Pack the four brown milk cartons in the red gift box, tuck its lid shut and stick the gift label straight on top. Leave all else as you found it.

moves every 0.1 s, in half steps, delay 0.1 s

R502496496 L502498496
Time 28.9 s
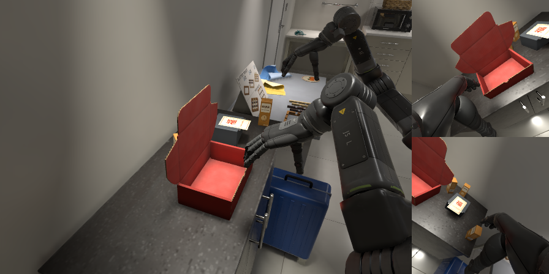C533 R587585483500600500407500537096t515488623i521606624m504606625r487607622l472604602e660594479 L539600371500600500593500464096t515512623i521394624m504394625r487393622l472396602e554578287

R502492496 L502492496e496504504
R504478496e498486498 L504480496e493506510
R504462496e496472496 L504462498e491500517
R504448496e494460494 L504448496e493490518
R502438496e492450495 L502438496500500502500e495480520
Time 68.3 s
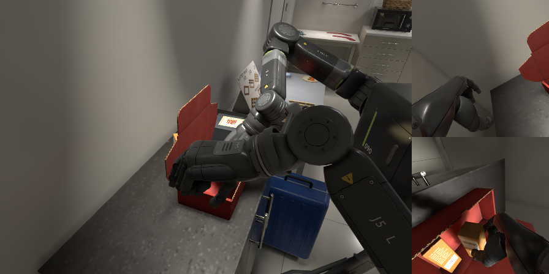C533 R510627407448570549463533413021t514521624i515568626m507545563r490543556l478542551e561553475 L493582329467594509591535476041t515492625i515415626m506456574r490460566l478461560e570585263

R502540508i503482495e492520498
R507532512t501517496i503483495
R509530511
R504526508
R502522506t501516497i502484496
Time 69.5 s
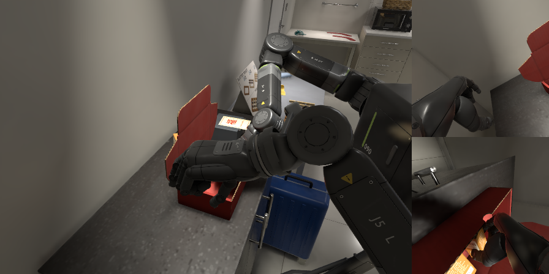C533 R511639409448570549463533413021t514520624i515568626m507545563r490543556l478542551e558561476 L493582329467594509591535476041t515492625i515415626m506456574r490460566l478461560e570585263

R504498502
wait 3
R502500502t500508499i501492498
Rt501500500i500499500
Rt500499500i500501500
R502498502t500499500i500502500
Rt500499500i500502500
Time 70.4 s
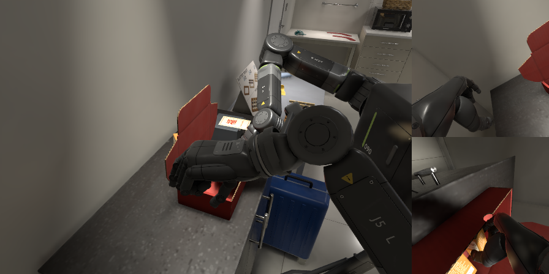C533 R511639409448570549463533413024t515518625i515569626m507545563r490543556l478542551e558561476 L493582329467594509591535476041t515492625i515415626m506456574r490460566l478461560e570585263

Rt500498500i500503500
Rt500494500i500509500m500499504r500498504l500499503
Rt500494500m500498507
Ri500505500m500498507r500498507l501498506
Rt500498499m500500506
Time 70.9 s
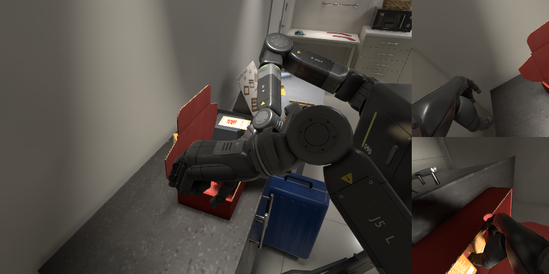C533 R511639409448570549463533413035t515511625i515578626m507543568r490541559l478541554e558561476 L493582329467594509591535476041t515492625i515415626m506456574r490460566l478461560e570585263

Rt500500499m500501504r500500504l500500503
R502496502m500501503r500500502l500500502
R502492502r500500502
R502488502t500501500
R502480500t500502501r500500501l500500501
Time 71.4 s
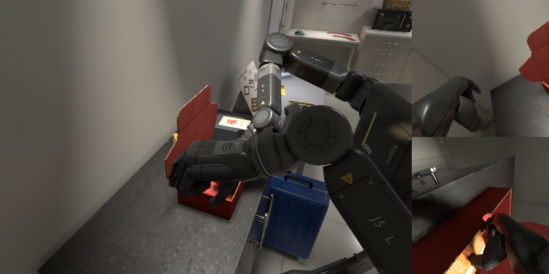C533 R511639409448570549463533413036t515510624i515579626m507544574r490541565l479539559e558561476 L493582329467594509591535476041t515492625i515415626m506456574r490460566l478461560e570585263

R502470500
R504458500t500503501
R508446500t500502500
R514432499t500503500e520454501
R518422497
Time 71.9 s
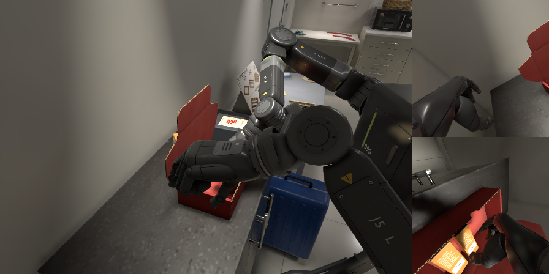C533 R511630409448570549463532413033t515513625i515579626m507544574r490541566l478539559e561557476 L493582329467594509591535476041t515492625i515415626m506456574r490460566l478461560e570585263

R521428511490504497500t500495500i500506500
R524444539473510492500
R529454574457516487500
R532452600443520483500
R535448614435522482500e641562642
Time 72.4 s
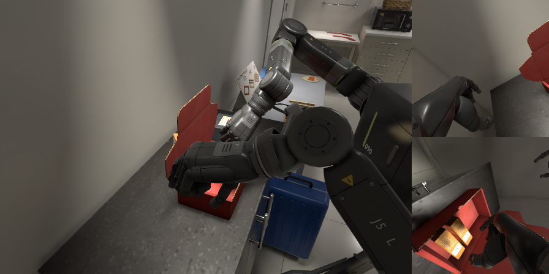C533 R517615417456582537458517411040t515509625i515584626m507544574r490541566l478539559e572552489 L493582329467594509591535476041t515492625i515415626m506456574r490460566l478461560e570585263

R537446618431522482500e654576623
R537446618431522482500e656582597
R535446616433522480500
R528452604439520482500
R523464583453516485500
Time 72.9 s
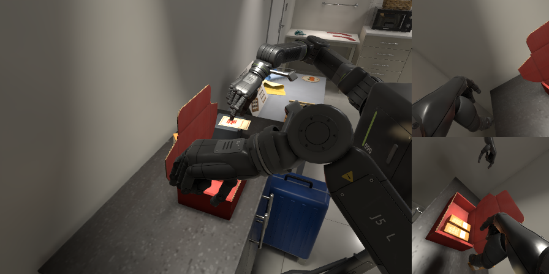C533 R526603444472596491441475423040t515509625i515584626m507544574r490541566l478539559e608570517 L493582329466594509591535476041t515492625i515415626m506456574r490460566l478461560e570585263

R515480551471510492500
R507490522488504495500
hold
hold
hold
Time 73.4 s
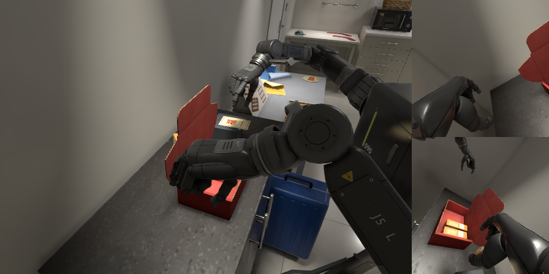C533 R529599452476594475435466432040t515509625i515584626m507544574r490541566l478539559e620578520 L493582329467594509591535476041t515492625i515415626m506456574r490460566l478461560e570585263

hold
hold
hold
R500500498
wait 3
B499500500
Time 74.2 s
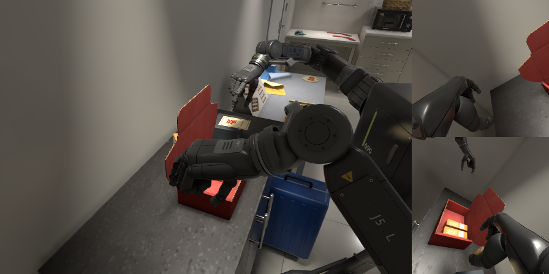C533 R529599452477594475435466432040t515509625i515584626m507544574r490541566l478539559e620578520 L493582329467594509591535476041t515492625i515415626m506456574r490460566l478461560e570585263

B492503500
B480508500
R508494496 B471512501
B473511501
B485506500
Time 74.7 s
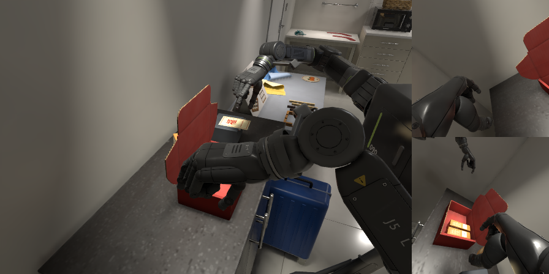C533 R534600449477594475435466432040t515509625i515584626m507544574r490541566l478539559e627578517 L499582327467594509591534475041t515492625i515415626m506456574r490460566l478461560e577585259

hold
hold
hold
hold
hold
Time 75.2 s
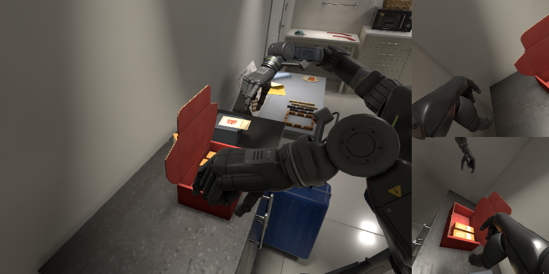C533 R538600447477594475435466432040t515509625i515584626m507544574r490541566l478539559e629578515 L502583325467594509591534476041t515492625i515415626m506456574r490460566l478461560e580585258

hold
hold
hold
hold
hold
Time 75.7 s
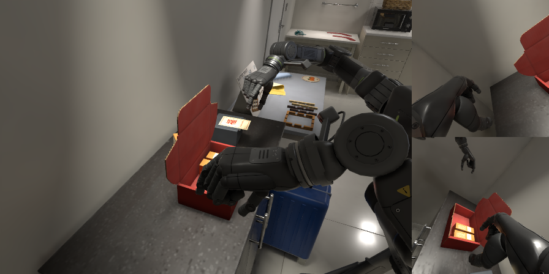C533 R540599447476594475436466432040t515509625i515584626m507544574r490541566l478539559e630578515 L504581324466594509591535476041t515492625i515415626m506456574r490460566l478461560e581585258

R477480509502502496500t500497500i500503500
R453460521503506490500t500495500i500505500
R426444537503510486500
R409444550505512484500
R393460557505512482500e412446465
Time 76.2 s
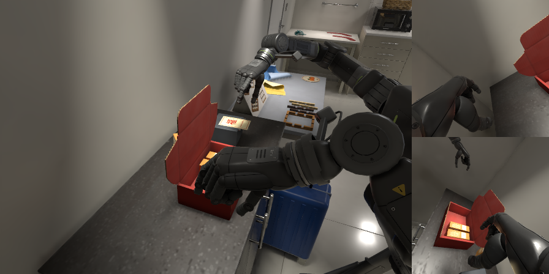C533 R531593451481596477431471434046t515505625i515589626m507544574r490541566l478539559e622573513 L504582324466594509591535476041t515492625i515415626m506456574r490460566l478461560e581585258

R387482555507512480500e405450456
R382512541507514480500e392458445
R383538521507516478500
R388560499507516478500
R399570486509514479500
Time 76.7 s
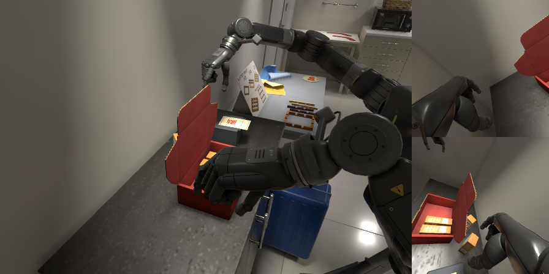C533 R504592462497598482421487441047t515504625i515589626m507544574r490541566l478539559e598562502 L503582324467594509591535476041t515492625i515415626m506456574r490460566l478461560e581585258

R421562481507512484500
R445548483505508490500
R473526490504506496500
hold
hold
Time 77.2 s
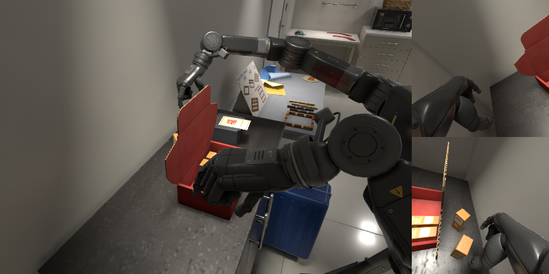C533 R486605459509599486415500447047t515504625i515589626m507544574r490541566l478539559e579565487 L503582324467594509591534476041t515492625i515415626m506456574r490460566l478461560e581585258

hold
hold
R502526496t500501500
R505554492t500510500i500491500m500500499r500500499l501500499e503518510
R509570491t500502500i500499500m499500500r500499500l501500500e503520512
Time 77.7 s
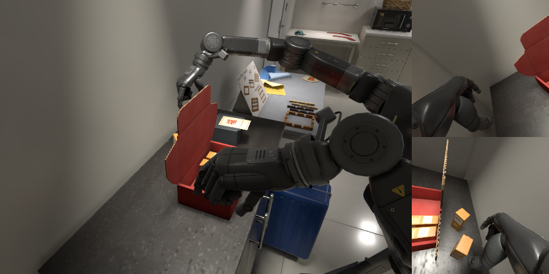C533 R487606459508599487415500448047t515504625i515589626m507544574r490541566l478539559e579566487 L503582324467594509591535476041t515492625i515415626m506456574r490460566l478461560e581585258

R510564493t501511500i501490500m500500498r500500499l500500499
R508556494t500495500i500504500m500500501r500500501l500500501
R508548494i500505499
R506528494
hold
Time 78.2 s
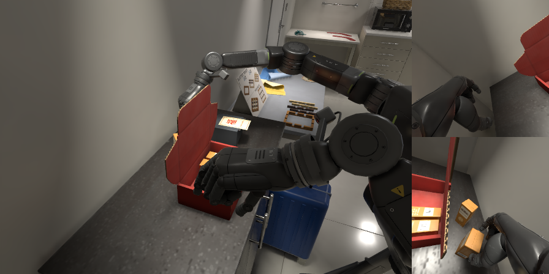C533 R488622457508599487415500448043t515508625i515586626m506544574r490540566l479539560e580571490 L503582324467594509591535476041t515492625i515415626m506456574r490460566l478461560e581585258

hold
Rt500501499i500496500
Rt500503499i500494500
Rt500504500i500494500
Rt500506500i500494500
R502498500i500494500
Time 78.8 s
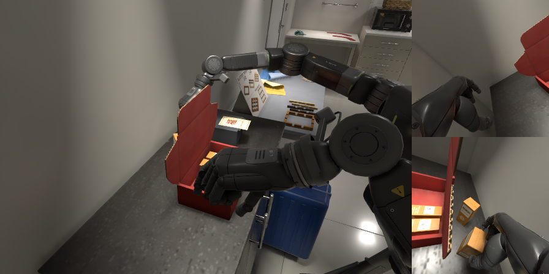C533 R488623457508599487415500448041t515508624i515583625m506544574r490540566l479539560e580572490 L503582324467594509591535476041t515492625i515415626m506456574r490460566l478461560e581585258

Rt500504500i500495500
Rt500504500i500495500
Rt500504500i500495500
Rt500499500i500496500
Ri500496500
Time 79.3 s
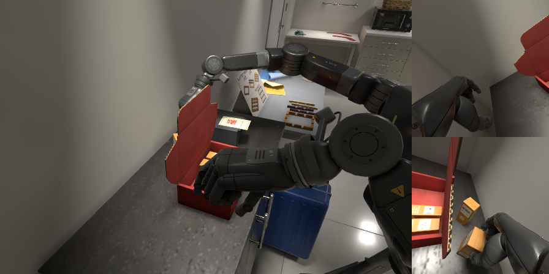C533 R488623457508599487415500448031t515514624i515575625m506544574r490540566l479539560e580572490 L503582324467594509591535476041t515492625i515415626m506456574r490460566l478461560e581585258

Ri500496500
Rt500507500i500495500l500500499
Rt501519498i502485497m500500497r500500497l500500497
Rt502529494i503476492
Rt502529493i504474491m500500497r500500497l501500497
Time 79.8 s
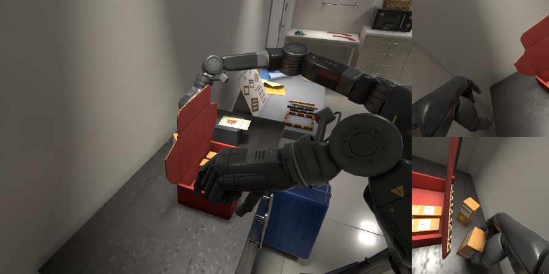C533 R488623457508599487415500448028t515515624i515572625m506544573r490540564l479539558e580572490 L503582324467594509591535476041t515492625i515415626m506456574r490460566l478461560e581585258

Rt502530493i504471491m500500497r500500497l501501498
Rm500500497r500500497l501501498
Ri502471490m500500497r500500497l500500498
Rm500500497r500500497l500500498
hold
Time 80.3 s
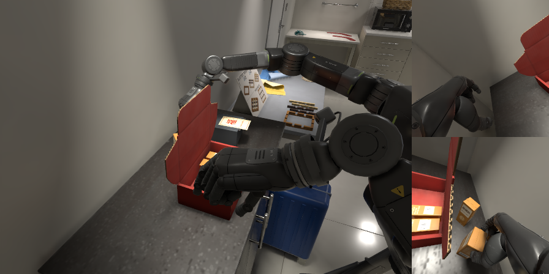C533 R488623457508599487415500448027t515516624i514571625m506544568r490540560l479540554e580572490 L503582324467594509591535476041t515492625i515415626m506456574r490460566l478461560e581585258

Rm500500497r500501497l500501498
hold
R504496500
Rm500501498r499501499l500501499
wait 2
R506468504r500502499
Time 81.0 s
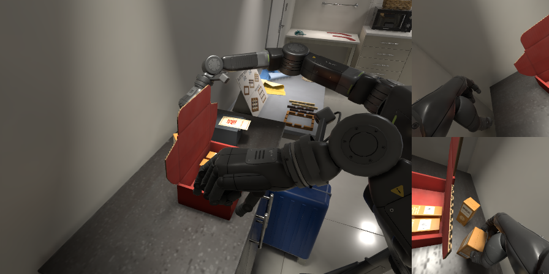C533 R488623457508599487415500448027t515516624i514571625m506545563r490542556l478542551e580572490 L503582324467594509591535476041t515492625i515415626m506456574r490460566l478461560e581585258

R508436507
R519402519e516458505
R532392530502498502500e525454511
R541382540504498504500e531450514
R543380539504496504500e533458512
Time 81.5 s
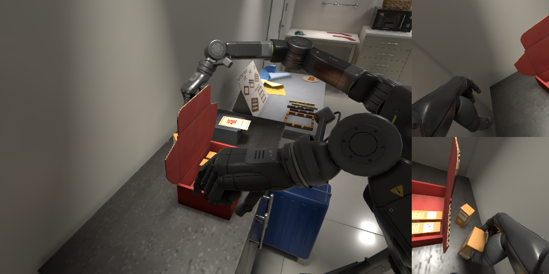C533 R491608460507599487415500448028t515516624i514571625m506545563r490543556l478542551e584565492 L503582324467594509591535476041t515492625i515415626m506456574r490460566l478461560e581585258

R546378535506496504500e533456508
R552378527508494505500e535456508
R561380510513492509500e543454511
R572384492515488513500e553456515
R582402463521484517500
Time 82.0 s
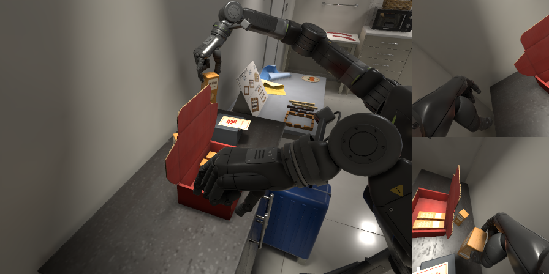C533 R502579468502600494417499444028t515516624i514571625m506545563r490543556l478542551e593554495 L503582324467594509591535476041t515492625i515415626m506456574r490460566l478461560e581585258

R588426436527480520500
R587460409532478524500
R577488391534478526500e543480511
R567516382534478526500e526480500
R557534380532478526500e511478491
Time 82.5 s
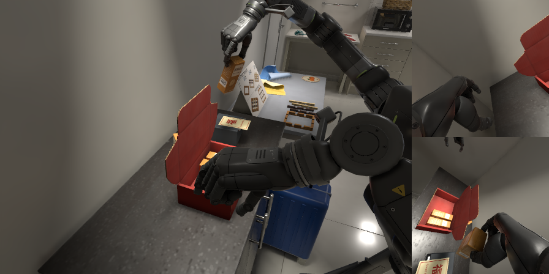C533 R522565453483597516428499431028t515516624i514571625m506545563r490543556l478542551e607547500 L504582324467594509591535476041t515492625i515415626m506456574r490460566l478461560e581585258

R547550381530478524500e495476482
R539558381530478524500e480466469
R531566384530478524500t500530492e465462456
R523572386528478524500e452460441
R511578391527480522500e437462426
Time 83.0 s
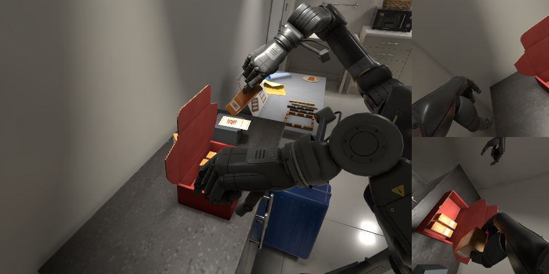C533 R531577424458584535441505419027t515516624i514571625m506545563r490543556l478542551e605540494 L503582324467594509591535476041t515492625i515415626m506456574r490460566l478461560e581585258

R502582396530480524500e424466408
R488588403530478524500e414480397
R474590411530478526500e409498391
R450588431530478524500e412520401
R433578452528480524500e421538421
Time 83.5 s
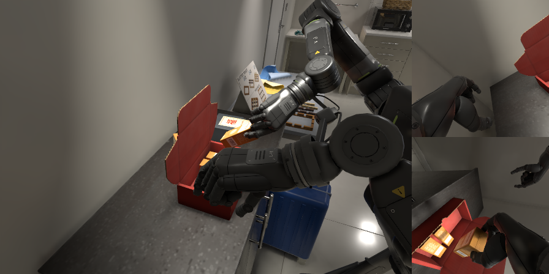C533 R529597400437563545454516413027t515516624i514571625m506545563r490543556l478542551e586534471 L503582324467594509591535476041t515492625i515415626m506456574r490460566l478461560e580585258

R431558478521486519500e443540449
R443540493515490515500e462534470
R468518504e483520489
R488504505e494508496
hold
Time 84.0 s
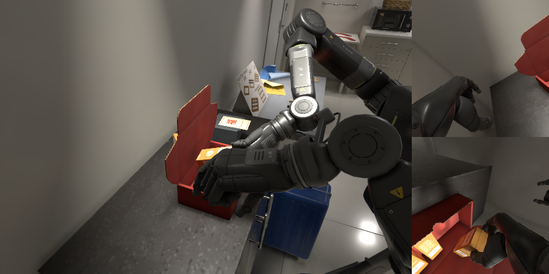C533 R515611392424546546461524411027t515516624i514571625m506545563r490543556l478542551e573541459 L503582324467594509591535476041t515492625i515415626m506456574r490460566l478461560e580585258

hold
hold
hold
hold
R500496506
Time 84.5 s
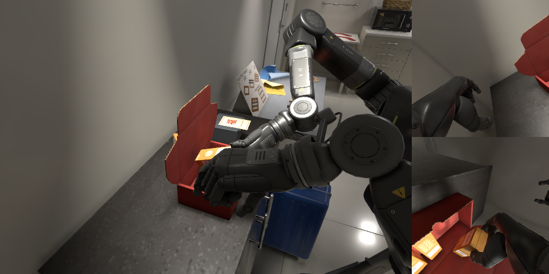C533 R514611392424546546461524411027t515516624i514571625m506545563r490543556l478542551e573541459 L503582324467594509591535476041t515492625i515415626m506456574r490460566l478461560e581585258

hold
hold
hold
R498524504t500528494i505474492
R492550506t499525495i504476493
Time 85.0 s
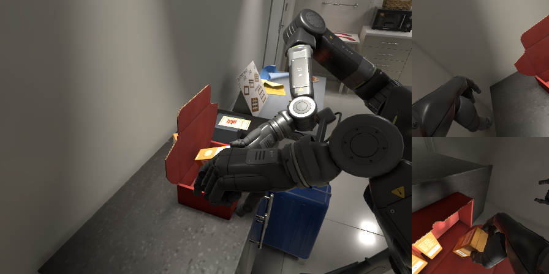C533 R514611393424546546461524411027t515516624i514571625m506545563r490543556l478542551e573541459 L503582324467594509591535476041t515492625i515415626m506456574r490460566l478461560e581585258

R488574507t499522496i504478494
R488576507t500521496i503480494e469550492
R494570506498500494500t501520496i503481495e476544493
R498554506493504486500t501519497i502482496e486530499
R502534504488508473500i501483496
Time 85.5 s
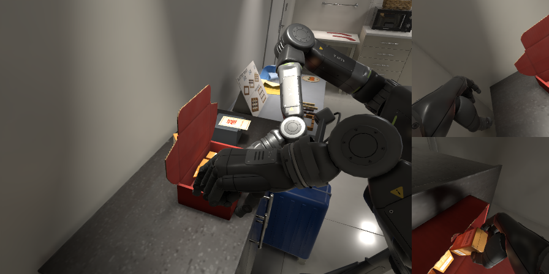C533 R511627394424547546462524411028t513515624i517571625m506545563r490543556l478542551e567552458 L503582324467594509591534476041t515492625i515415626m506456574r490460566l478461560e581585258

R506520504484510461500t501518497
R506510504479512453500t502518497
R506512504479514451500i501483496
R506514504479514451500
R506512504479512453500
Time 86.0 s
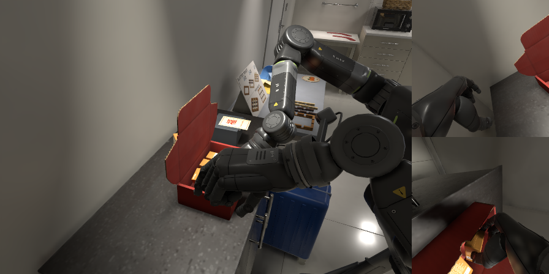C533 R513634394448574543461525411028t513515624i516572626m506545563r490543556l478542551e567553460 L504582324466594509591535476041t515492625i515415626m506456574r490460566l478461560e581585258

R504514504477512455500
R506516504479510459500t502517497i502484496
R506514508491506479500e496516506
R503510510502500502500e500496498
R501510512509494519500e502486492
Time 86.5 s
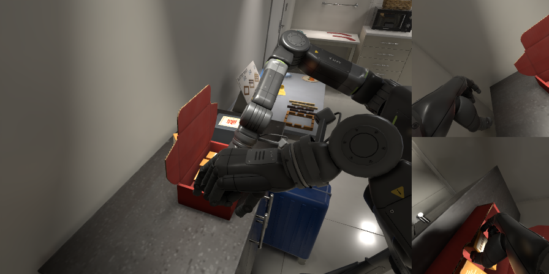C533 R515639395479592534461524411028t515515624i516572626m506545563r490543556l478542551e567557463 L503582324467594509591535476041t515492625i515415626m506456574r490460566l478461560e581585258

R499510510510492525500i501484496e502490492
R498508508507494520500
hold
R498502506
hold
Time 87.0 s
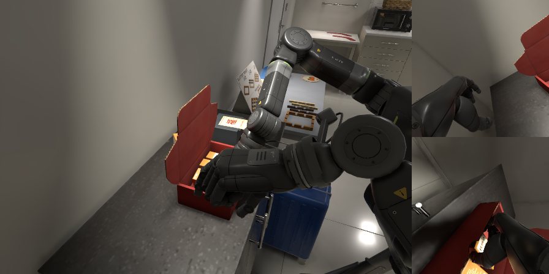C533 R514640396465586538462524411028t515515624i515571625m506545563r490543556l478542551e567555462 L504582324466594509591535476041t515492625i515415626m506456574r490460566l478461560e581585258

hold
R502498502500500500500
hold
hold
hold
R502498502
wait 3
Rt501513499i501489498
R502500504t500504500i500497500
R500500504500502500500t500499500i500501500
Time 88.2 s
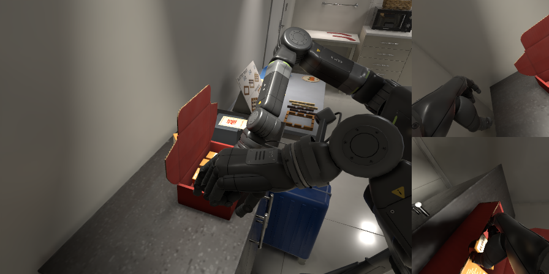C533 R514640396465586538462524411028t515515624i515571625m506545563r490543556l478542551e567555462 L503582324467594509591535476041t515492625i515415626m506456574r490460566l478461560e580585258

Rt500499500i500501500
R500500504t500498500i500502500
Rt499498500i500502500
Rt499494500i500508500m500499502r500499502l500499501
Rt500494500i501510500m500499506r500498504l500498503
